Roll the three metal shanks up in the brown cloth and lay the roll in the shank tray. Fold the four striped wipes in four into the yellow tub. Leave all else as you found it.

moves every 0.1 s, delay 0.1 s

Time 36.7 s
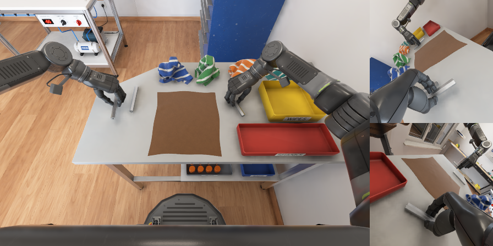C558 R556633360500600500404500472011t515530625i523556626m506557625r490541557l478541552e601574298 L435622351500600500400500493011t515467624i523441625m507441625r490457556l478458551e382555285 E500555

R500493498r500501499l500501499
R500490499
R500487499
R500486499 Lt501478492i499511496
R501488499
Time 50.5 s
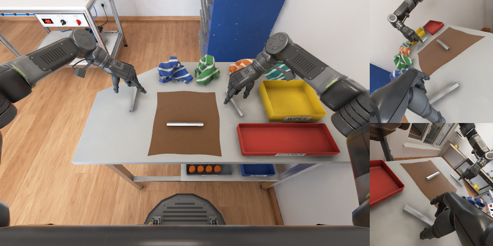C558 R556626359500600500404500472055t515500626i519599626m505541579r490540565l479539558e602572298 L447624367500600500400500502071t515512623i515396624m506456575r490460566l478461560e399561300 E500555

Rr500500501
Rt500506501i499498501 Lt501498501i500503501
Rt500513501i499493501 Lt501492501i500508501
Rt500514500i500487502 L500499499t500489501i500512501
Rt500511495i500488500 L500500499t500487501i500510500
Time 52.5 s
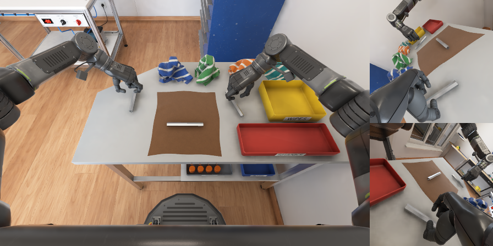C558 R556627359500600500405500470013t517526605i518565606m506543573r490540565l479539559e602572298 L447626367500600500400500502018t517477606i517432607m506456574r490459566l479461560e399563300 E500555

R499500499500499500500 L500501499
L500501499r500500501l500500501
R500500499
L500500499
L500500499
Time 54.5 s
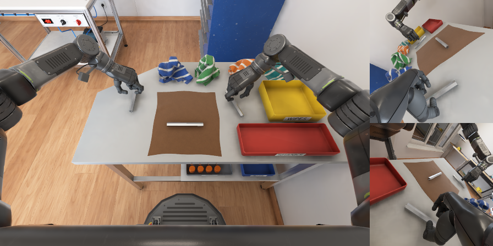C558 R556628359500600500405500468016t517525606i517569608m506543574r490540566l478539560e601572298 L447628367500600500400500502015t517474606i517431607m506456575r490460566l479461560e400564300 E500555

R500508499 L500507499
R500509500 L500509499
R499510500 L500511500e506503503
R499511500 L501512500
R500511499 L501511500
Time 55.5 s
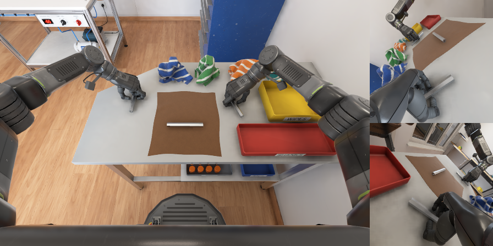C558 R555638360500600500405500468016t517525606i517569608m506543574r490540566l478539560e598577299 L447637367500600500400500502015t517474606i517431607m506456575r490460566l479461560e403568301 E500555

hold
hold
Rt500505500i500496501 Lt501495500i500505500
hold
Ri500495500
Ri500495500 Li501505500
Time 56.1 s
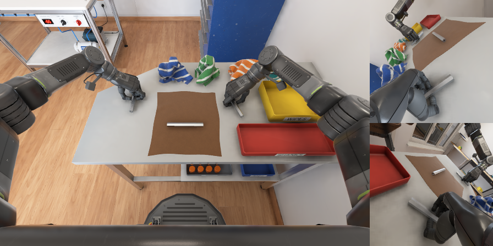C558 R555638360500600500405500468010t517529607i517565608m506543574r490540566l478539560e598577299 L447638368500600500400500502009t518470606i518435608m506457574r490460566l479461560e403568301 E500555

Rt500501500i500495500 Lt500499500
Rt500502500i500495500 Lt500499500i501505500
Rt500503500i500500501 Li499500500
Rt500500499i500499499 Lt500499499i500502499m500500499r500500499l500500499
Rt501502498i501497498m500500498r500500498l501500498 Lt500497498i500504498m500500497r500500497l500500497
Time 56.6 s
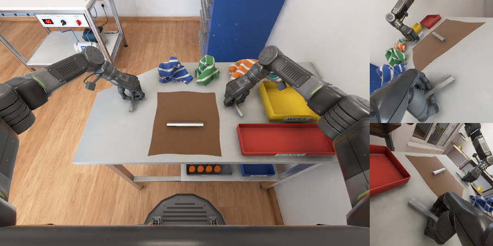C558 R555638360500600500405500468006t517532607i518561608m506543574r490540566l478539560e598577299 L447638368500600500400500502007t518469606i518439608m506457574r490460566l479461560e403568301 E500555

Rt501503498i501495498m500500497r500500497 Li501504498l501500497
Rm500500497r500500497l501501497 Lt500496499i501505498m500500497r500500497
Rt500503499i500495499m500500497r500500497 Lm500500497r500500497l501499498
Rt500504499m500500497r500500497l501500497 Lm500500497l501500498
Rm500500497r500500497l500500498 Lt500496498m500500497r500500497l500500498
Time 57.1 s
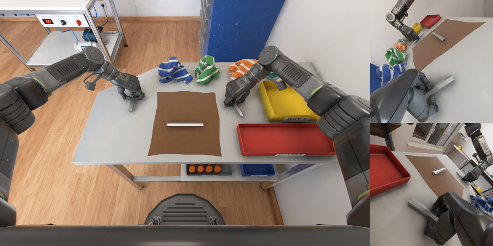C558 R555638360500600500405500468005t518532606i518560607m506543570r490540562l479540556e598577299 L447638368500600500400500502005t518468606i518440607m506456570r490460562l479460556e403568301 E500555

Rm500500497r500500497l500500498 Lm500500497r500500497l500500498
Rm500500497r500500497l500500498
R500497499 L501497499m500500497r500499498l500499498
R500495499m500500497r500501498l500501498 L501495499
R500492499 L500491499
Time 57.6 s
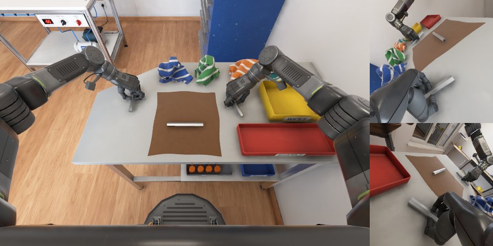C558 R555638360500600500405500468005t518532607i518560608m506543566r490540558l479540553e598577299 L448638367500600500400500502004t518467606i518440607m506456565r490460558l479460553e403568301 E500555

R500489499 L500489499i501505498m500499498r499499499l500499499
R500487499m500501499r499501499l500501499 L500487499
R500487499 L500487499
R500488499 L500487499t500496498r500499499
R500489499r500502499 L500489499
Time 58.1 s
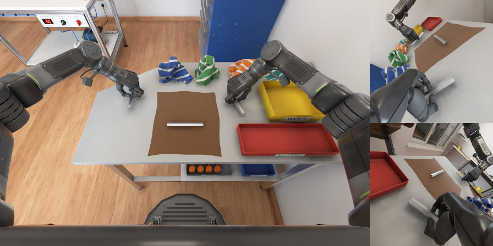C558 R555633360500600500405500468005t518532607i518560608m506544563r490541557l478542551e599575299 L447632367500600500400500502004t518467606i519441607m506455563r490459557l478459552e402566300 E500555

R500490499 L500491499
R500492499 L500493499
L500495499
hold
L500498499
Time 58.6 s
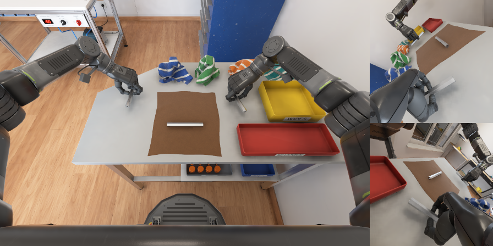C558 R555629360500600500405500468005t518532607i518560608m506544563r490543556l478542551e600574299 L447629367500600500400500502004t518467606i519441607m506455563r490458556l478459551e401564300 E500555

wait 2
R497497497500503500500 L500498498500499500500
R494495496500506500500 L499497496500497500500
R491494494500509500500e510498494 L498497494500494500500
R489493493500511500500 L497497493501492500500
R487492491500512500500 L496497492500491500500
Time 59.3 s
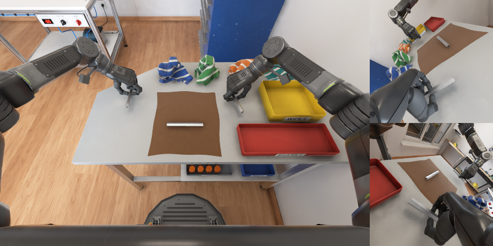C558 R553628359500600500403500475005t518532607i518560608m506544563r490543556l478542551e603574297 L447629366500600500400500498004t518467606i519441607m506455563r490458556l478459551e398564298 E500555

R486492491500514500500 L496496491500491500500e486493490
R485494491500515501500 L497496491500491500500
R485495490500515501500 L497496491500490500500
R485496490500515500500 L497497491500490500500
R486496491501514500500 L496497492500490500500
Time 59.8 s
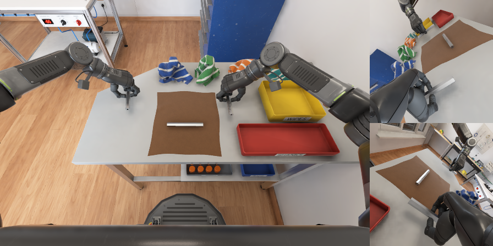C558 R545625354500600500400500502005t518532607i518560608m506544563r490543556l478542551e609574292 L445628362500600500402500480004t518467606i519441607m506455563r490458556l478459551e391561293 E500555

R486498490501514500500 L496497492500491500500
R487499490500514501500 L497498491500491500500
R487499490500514501500 L497498491500491500500
R487499490500515500500 L497498492500490500500
R486499489500515500500e505496497 L497497492500490500500
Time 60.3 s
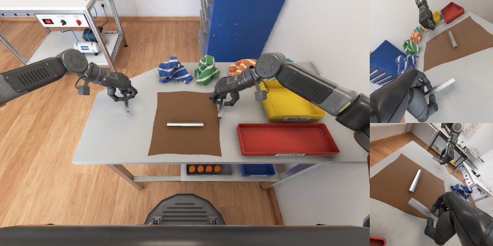C558 R538625350500600500404500527005t518532607i518560608m506544563r490543556l478542551e613574288 L443627359500600500407500464004t518467606i519441607m506455563r490458556l478459551e385560287 E500555

R487498489500515500500 L497497491500490500500
R487498489500515500500 L497498491500490500500t501496498i500504499r500499499
R486499488500516500500 L496498491501490500500
R486499488500516500500 L497498491501490500500
R487499489500516500500 L497498491500490500500
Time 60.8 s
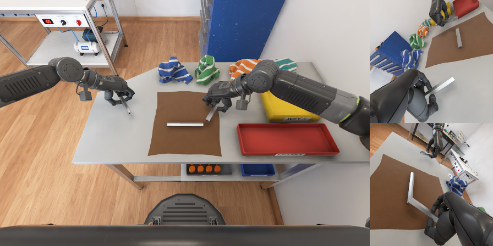C558 R531625345500600500414500552005t518532607i518560608m506544563r490543556l478542551e615573287 L441627355500600500415500448004t518467606i518441608m506455563r490457556l478459551e380557282 E500555

R486499489500515500500 L497497491500490500500e493492491
R486499489500516500500 L497498490500490500500e494492492
R486499489500516500500 L496498490500490500500
R487499489500516500500 L497498490500490500500
R486499489500516500500 L497499491500490500500
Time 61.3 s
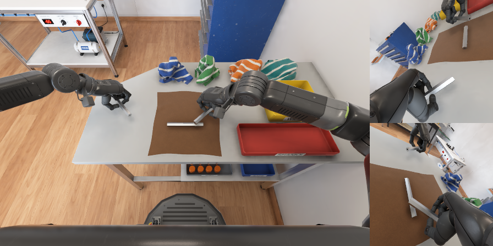C558 R524625340500600500432500573005t518532607i518560608m506544563r490543556l478542551e612576288 L439626350500600500425500433004t518467606i518441608m506455563r490457556l478459551e377554277 E500555

R486499490500515500500 L498498491500491500500
R486499491500515500500 L497499490500491500500
R486499491500516500500 L497498489500492500500
R485500490500517500500 L498499488500492500500
R483501490501519500500 L497499488500491500500
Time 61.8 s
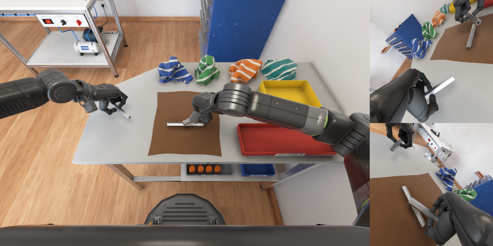C558 R517625335500600500455500589005t518532607i518560608m506544563r490543556l478542551e605583291 L438626346500600500437500422004t518467606i518441608m506455563r490457556l478459551e374553272 E500555

R482502490501520500500e470514511 L497499488500491500500
R481504490500519500500 L497498488500491500500
R483504491500518500500 L499498487500492501500
R485505491500517500500 L499499487500493501500
R487506492500515500500 L499499489500493500500
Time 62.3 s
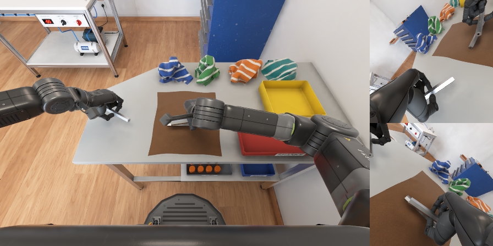C558 R508627331500600500486500599005t518532607i518560608m506544563r490543556l478542551e591590296 L436626340500600500450500414004t518467606i518441608m506455563r490457556l478459551e372553267 E500555

R490506494500511499500 L499498491500494500500
R494506497500506499500 L500498493500495500500
R498506498500503500500 L501498494500495500500
R501507499 L501499496500496500500
R501506499 L501499496500497500500
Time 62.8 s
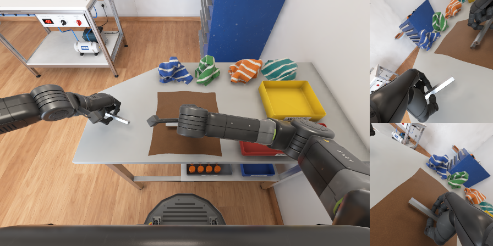C558 R504631329500600500501500600005t518532607i518560608m506544563r490543556l478542551e582595296 L436626336500600500459500409004t518467606i518441608m506455563r490457556l478459551e370554263 E500555

R501506500 L501499497500497500500
R500505499
hold
hold
R501499500
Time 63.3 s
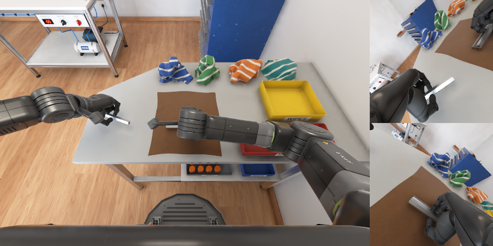C558 R504634329500600500501500600005t518532607i518560608m506544563r490543556l478542551e582596295 L436626336500600500462500408004t518467606i518441608m506455563r490457556l478459551e370554263 E500555

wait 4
R502499499
hold
hold
hold
Rt500502499i501498499
Rt499500500i500499500
Rt500499500i500501500
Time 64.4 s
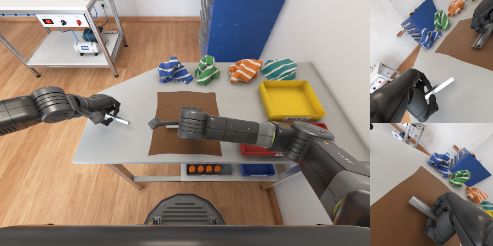C558 R504634329500600500501500600006t518532607i518560608m506544563r490543556l478542551e582596295 L436626336500600500462500408004t518467606i518441608m506455563r490457556l478459551e370554263 E500555

Rt500498500i499502500
Rt500497500i499504500m500500501r500499501l500500501
Rt500497500i499505500m500499505r500498503l501498503
Rm500500506r500497504l501497504
Ri500502500m500500506r500499506l500499504
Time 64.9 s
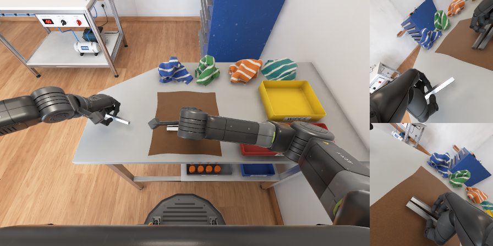C558 R504634329500600500501500600011t517528607i517565608m506544566r490541558l478540553e582596295 L436626336500600500462500408004t518467606i518441608m506455563r490457556l478459551e370554263 E500555

Rm500500506r500499504l500500502
Rl500500502
Rm500500503r500500502
Rr500500502l500500502
Rr500500502l501500502
Rr500500502
Rl501500502
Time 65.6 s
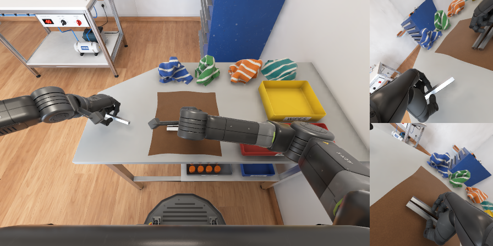C558 R504634329500600500501500600012t517528607i518566608m506544574r490540564l478539558e582596295 L436626336500600500462500408004t518467606i518441608m506455563r490457556l478459551e370554263 E500555

Rl500500501
hold
R501498500
R502490500499500500500e500494505
R503482500498500500500e500490507
R505477500498500500500
R508478499497500500500
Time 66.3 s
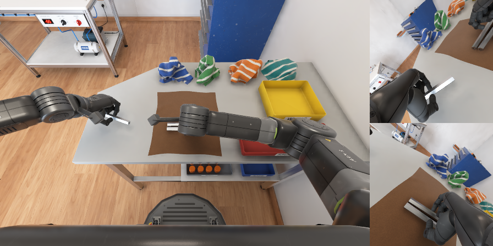C558 R504629329500600498501502600012t517528607i518566608m506544574r490540566l479539559e582595297 L436626336500600500462500408004t518467606i518441608m506455563r490457556l478459551e370554263 E500555

R513482497496499500500
R519485496496499500500
R526488495496498500500
R532489493496496500500
R536490491495495500500
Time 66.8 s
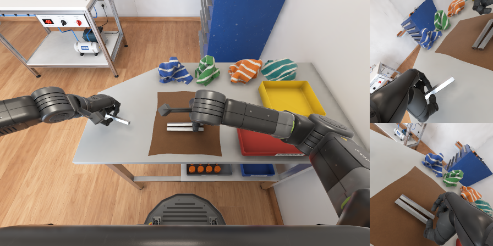C558 R513621328500600492498508600012t517528607i518566608m506544574r490540566l479539559e589591297 L436626336500600500462500408004t518467606i518441608m506455563r490457556l478459551e370554263 E500555

R539491489495495500500e539486485
R541492489495495499500
R542493489495495499500
R540494489495495500500
R537495490496495500500
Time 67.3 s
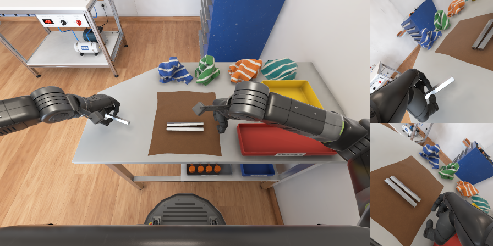C558 R533617322502599484489516598012t517528607i518566608m506544574r490540566l479539559e608584288 L436626336500600500462500408004t518467606i518441608m506455563r490457556l478459551e370554263 E500555

R532496491497495499500
R526497493497496499500
R515499496 L500499499
R506499498
hold
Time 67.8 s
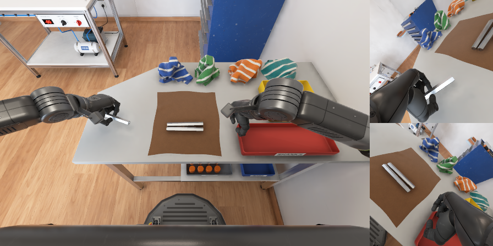C558 R545616319504598480484521596012t517528607i518566608m506544574r490540566l479539559e621578277 L435626335500600500462500408004t518467606i518441608m506455563r490457556l478459551e370554263 E500555

R500499500
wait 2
L508497499500498500500
L516496498500496500500t499496498i501505498
L525495497500494500500e508501519
L529494498500493501500
